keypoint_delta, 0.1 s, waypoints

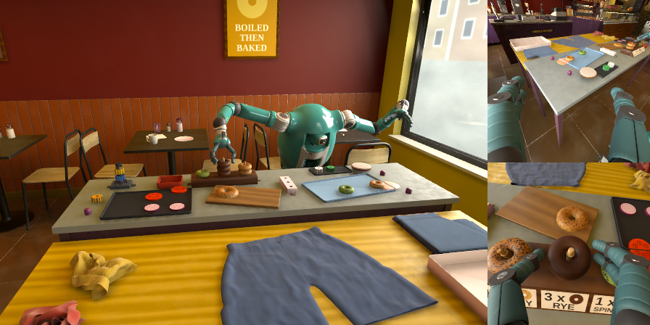R -102 534 1559, 13 66 -74, -96 -10 -26, 73, tips 0 -45 146, 12 44 147, -12 46 147. L 942 425 1954, -47 32 -82, -87 -1 49, 126, tips 0 75 145, 12 -74 147, -12 -74 147. Base. Camera 1514, 0 33 94, 100 0 0

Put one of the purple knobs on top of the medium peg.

R500500500505501502495499498t500497500i500504500m500502500 B500500500
